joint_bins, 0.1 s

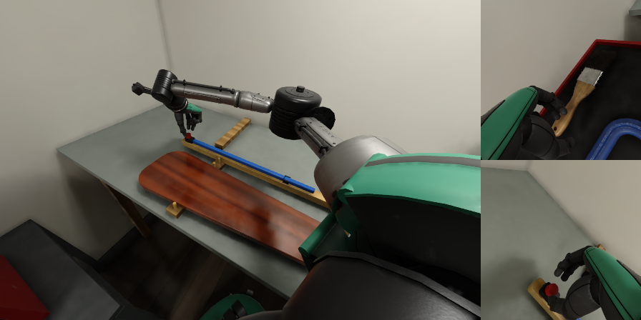R joints 95 36 -88 74 51 -90 90, 656 -261 92, 1 0 -100, 62 -78 1, 31, tips 15 24 125, 24 70 125, 7 70 125, -10 41 66, -22 39 60. L joints 92 76 -72 66 91 -64 -12, 561 575 160, 0 -1 -100, -100 -1 0, 37, tips 15 -21 125, 24 -72 126, 7 -73 125, -10 -40 66, -22 -39 59. Torso joints 240. Base. Head -39 36. Camera 124 -55 438, 54 -51 -67, -63 -77 8

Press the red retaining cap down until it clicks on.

128 128 128 128 128 128 128 82 128 128 128 128 128 128 128 128 128 128 128 128 128 128 128 128 128 128 128 128 128 128 98 128 128 128 128 128 128 128 128 128 128 128 128 128 128 128 128 128 128 128 128 128
